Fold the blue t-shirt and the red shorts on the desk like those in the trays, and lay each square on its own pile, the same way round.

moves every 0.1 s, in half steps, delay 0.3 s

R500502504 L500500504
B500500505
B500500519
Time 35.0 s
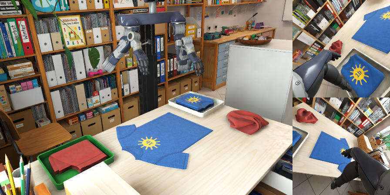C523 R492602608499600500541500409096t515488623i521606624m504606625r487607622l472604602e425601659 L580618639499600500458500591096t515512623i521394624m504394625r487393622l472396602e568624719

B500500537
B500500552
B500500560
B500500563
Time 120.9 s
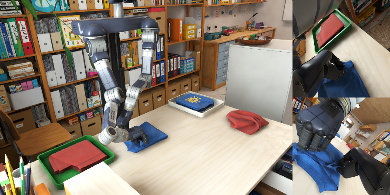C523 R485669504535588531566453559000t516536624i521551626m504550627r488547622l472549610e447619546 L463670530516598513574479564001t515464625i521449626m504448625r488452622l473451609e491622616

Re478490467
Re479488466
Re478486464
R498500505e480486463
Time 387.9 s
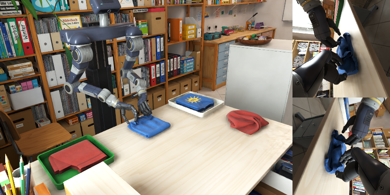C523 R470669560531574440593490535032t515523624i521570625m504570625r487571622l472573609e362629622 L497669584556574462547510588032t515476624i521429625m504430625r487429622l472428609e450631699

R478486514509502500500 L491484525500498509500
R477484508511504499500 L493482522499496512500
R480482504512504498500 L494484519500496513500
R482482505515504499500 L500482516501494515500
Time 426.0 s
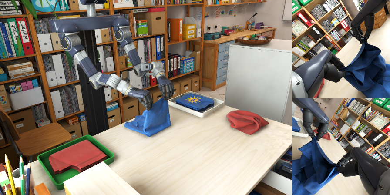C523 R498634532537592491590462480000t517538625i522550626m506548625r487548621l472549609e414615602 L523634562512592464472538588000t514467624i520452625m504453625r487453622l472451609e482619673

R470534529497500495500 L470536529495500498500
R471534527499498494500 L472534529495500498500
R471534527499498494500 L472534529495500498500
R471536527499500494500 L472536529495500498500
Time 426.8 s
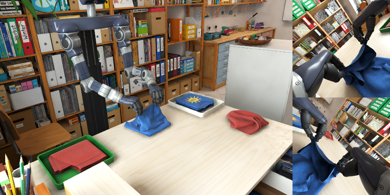C523 R484648544545589490587454481000t517538625i522550626m506548625r487548621l472549609e394626615 L509648574514589457473545585000t514467624i520452625m504453625r487453622l472451609e462627688

R472534529498500492500 L472536529493500499500
R470534529498500492500 L472536529493500499500
R470534529498498492500 L472534529492502498500
R471532527499498494500 L472532529494502497500
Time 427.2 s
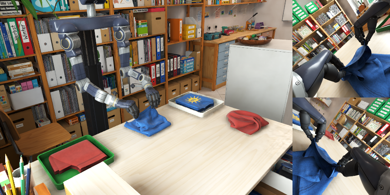C523 R478655550549587489584450481000t517538625i522550626m506548625r487548621l472549609e384628619 L503655580515586452474550582000t514467624i520452625m504453625r487453622l472451609e452628694

R475530525499500494500 L476530527494500497500
R478526523499500494500 L477528526495500498500
R479524520499500494500 L481526524495500498500
R483520518 L485522519495500498500e476494506
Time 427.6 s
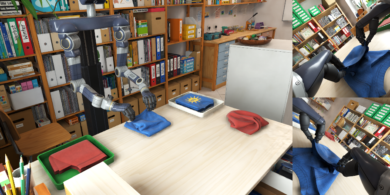C523 R472662556554584488582445482000t517538625i522550626m506548625r487548621l472549609e373628623 L497662585516584448475555580000t514466624i520452625m504453625r487453622l472451609e442627698

R486518517498500496500 L488518516495500498500
R489514513498500496500 L490514512
R491510509 L491512509497500499500
R497506506 L495508507
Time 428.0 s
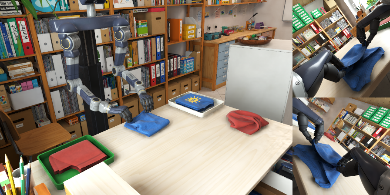C523 R467667560557581487579442482000t517538625i522550626m506548625r487548621l472549609e367628624 L492667589517581444475558578000t514466623i520451625m504453625r487453622l472451609e436626701

hold
hold
hold
hold
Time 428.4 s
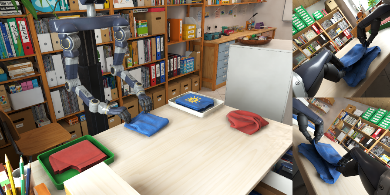C523 R466669561558580487578440483000t517538625i522550626m506548625r487548621l472549609e364627625 L491669591518580443476560576000t514466623i520451625m504453625r487453622l472451609e433625701

R499500503
hold
hold
R499502503499500498500
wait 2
R501502502
hold
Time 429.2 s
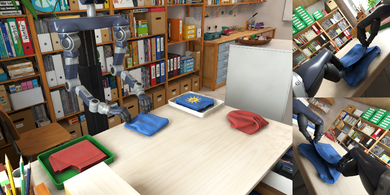C523 R465669561558580487578440483000t517538625i522550626m506548625r487548621l472549609e364627625 L491669591518580443476560576000t514466623i520451625m504453625r487453622l472451609e433625701

hold
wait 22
R506494499501500502500 L505498497502500499500
R512486493502500504500 L511490492503500501500
R519478485501500506500 L518480483505500502500
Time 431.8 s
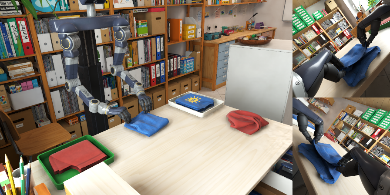C523 R466669561559580487578440483000t517538625i522550626m506548625r487548621l472549609e364627625 L491669591518580443476560576000t514466623i520451625m504453625r487453622l472451609e433625701

R525472480501500506500 L524474481506500503500
R529470478502500508500 L527470479506500503500
R529468478502500508500 L527470479508500502500
R526466477500500509500 L527468479508500502500
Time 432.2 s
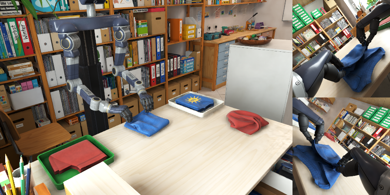C523 R469665559556582488580443482000t517538625i522550626m506548625r487548621l472549609e367628624 L493665588517582446476557578000t514466623i520451625m504453625r487453622l472451609e437626700

R526468477500500509500 L527468479506500503500
R527468479501500506500 L527468479506500503500
R527466479501500506500e556494486 L529468478505498502500
R526466477501502506500 L529468478505498502500
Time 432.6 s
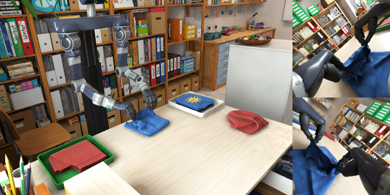C523 R475658553551585489583448482000t517538625i522550626m506548625r487548621l472549609e377628621 L499658583516585450475552582000t514466623i520451625m504453625r487453622l472451609e445628697

R529468478501500506500 L527468479505500502500
R526468477501500506500 L527468479505500502500
R525470480501500506500 L524470478505500502500
R521476484500500504500 L520476482505500502500
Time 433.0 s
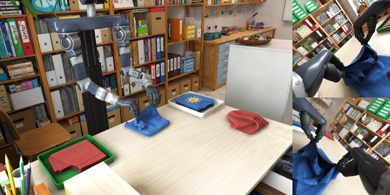C523 R481651548547588490586452481000t517538625i522550626m506548625r487548621l472549609e388627618 L505651578515588455473548584000t514466624i520452625m504453625r487453622l472451609e455628692

R515482490499500503500 L513484491
R507490496 L505492497
hold
hold
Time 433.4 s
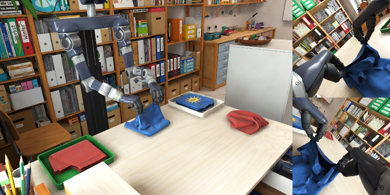C523 R485645544543590490587456480000t517538625i522550626m506548625r487548621l472549609e397625614 L510646573514590458473544586000t514467624i520452625m504453625r487453622l472451609e465627687

R499502503
L501502502
hold
hold
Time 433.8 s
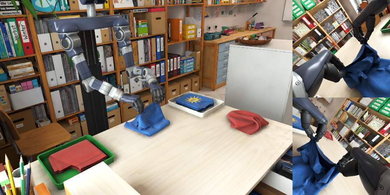C523 R486644543543590490588456481000t517538625i522550626m506548625r487548621l472549609e399624613 L511644573514590458473544586000t514467624i520452625m504453625r487453622l472451609e466627686

hold
hold
hold
hold
hold
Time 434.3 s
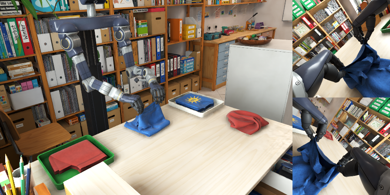C523 R486644543543590490588456481000t517538625i522550626m506548625r487548621l472549609e398624613 L511644573514590458473544586000t514467624i520452625m504453625r487453622l472451609e466627686

hold
R498502505 L498502505 B501500500
R495502507 L497502506 B502500500
R495500507 L495500507 B504500500
R494500510 L494500510 B505500500
R493500513 L493502513 B506500499
R492500515 L491500516 B506500500
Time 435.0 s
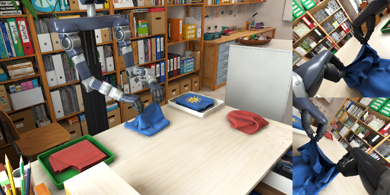C523 R486644543543590490588456481000t517538625i522550626m506548625r487548621l472549609e398624613 L511644573514590458473544586000t514467624i520452625m504453625r487453622l472451609e466627686

R488496520 L488498520 B506500500
R484494525 L484494525 B507500501
R478494527500500500500 L478494527 B508500501
R477496526 L478496527 B509499502
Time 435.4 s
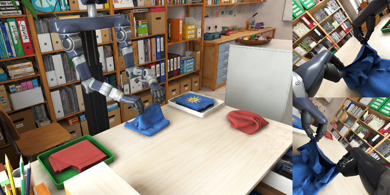C523 R487645541543590491588456480000t517538625i522550626m506548625r487548621l472549609e397625613 L511645571513590459473544586000t514467624i520452625m504453625r487453622l472451609e465627686

R480498527 L480498527 B511499501
R479498525 L479500525 B514500500
R476500522 L476500522 B516500499
R476502522 L476502522501502502500 B517500499
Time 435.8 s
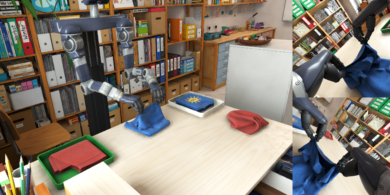C523 R486644543543590491588456480000t517538625i522550626m506548625r487548621l472549609e393627613 L511645573514590458473544586000t514467624i520452625m504453625r487453622l472451609e460628687

R477504524 L477502524 B517499499
R477502526 L476502527 B517499499
R476502527 L477502528 B517500499
R474502528 L475502529 B516500500
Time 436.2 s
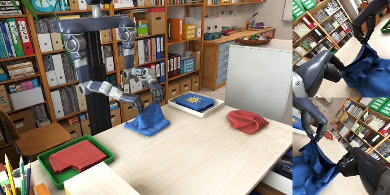C523 R486644544543590491588456480000t517538625i522550626m506548625r487548621l472549609e390628611 L511644573514590458473544586000t514467624i520452625m504453625r487453622l472451609e458628685

R477504528 L475502529 B516500500
R477502528 L474502528500500500500 B517500500
R474502528 L474504528 B517500499
R474504528 L476504527 B517499499
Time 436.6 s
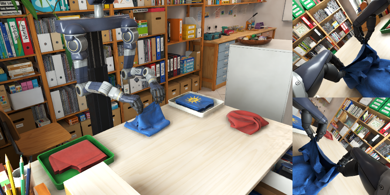C523 R485644543543590491588456480000t517538625i522550626m506548625r487548621l472549609e386628608 L511644573513590458473544586000t514467624i520452625m504453625r487453622l472451609e455627683

R474504528 L474502528 B517499500
R474502528 L473502530 B517500500
R475502529 L475502529 B517500500
R477504528 L475502529 B517500500
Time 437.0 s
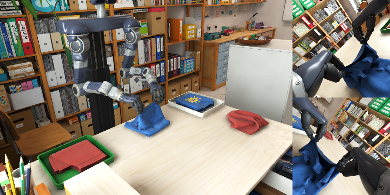C523 R485644543543590491588456480000t517538625i522550626m506548625r487548621l472549609e382627604 L510644572513590458473543586000t514467624i520452625m504453625r487453622l472451609e451625681

R476504527 L477504528 B516499500
R477502526 L476504527 B516499499
R476502527e499500494 L476502527 B515500499
R477502524e498500492 L477502524e498502492 B515500500
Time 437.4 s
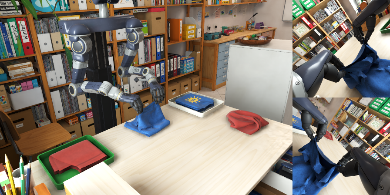C523 R485644543543590491588456480000t517538625i522550626m506548625r487548621l472549609e378625600 L510644573513590459473543586000t514467624i520452625m504453625r487453622l472451609e449622680

R479504525 L479504525 B514500500
R481502524 L479502525 B514500500
R480504522 L480502522 B513500500
R483502523 L482504521 B512499500
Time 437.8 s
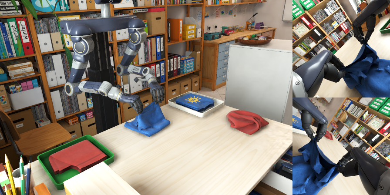C523 R485644543543590491588456480000t517538625i522550626m506548625r487548621l472549609e373622596 L510644572513590459473543586000t514467624i520452625m504453625r487453622l472451609e447618679

R484502520 L482504521 B511499500
R483504518 L482502521 B510500500
R483504516 L484502517 B509500499
R486502517 L486504517 B508500499
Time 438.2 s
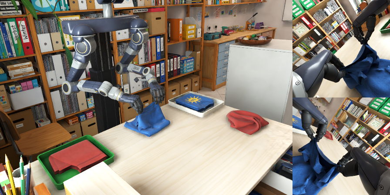C523 R485644543543590491588456480000t517538625i522550626m506548625r487548621l472549609e371619593 L510644572513590459473543586000t514467624i520452625m504453625r487453622l472451609e446614678

R490502515 L488504516 B508500500
R490504512 L489502513 B507500500
R492502511 L491502509 B505500500
R491502509 L491504509 B504500500
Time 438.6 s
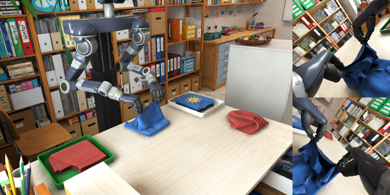C523 R485644543543590491588456480000t517538625i522550626m506548625r487548621l472549609e369616591 L510644572513590459473543586000t514467624i520452625m504453625r487453622l472451609e446611679

R493502508 L492502511
R495504507 B501500500
hold
hold
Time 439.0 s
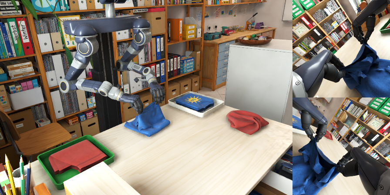C523 R485644542543590491588456480000t517538625i522550626m506548625r487548621l472549609e369615590 L510644572513590459473543586000t514467624i520452625m504453625r487453622l472451609e447609679

L497504504
hold
hold
R498500505500500500500 L498502505
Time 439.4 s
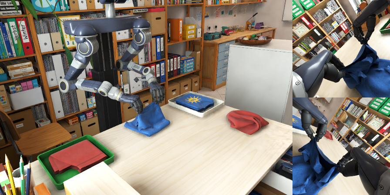C523 R485644543543590491588456480000t517538625i522550626m506548625r487548621l472549609e368614590 L510644572513590459473543586000t514467624i520452625m504453625r487453622l472451609e447609679

hold
R497502504
hold
hold
R503496501 L500496500500500500500
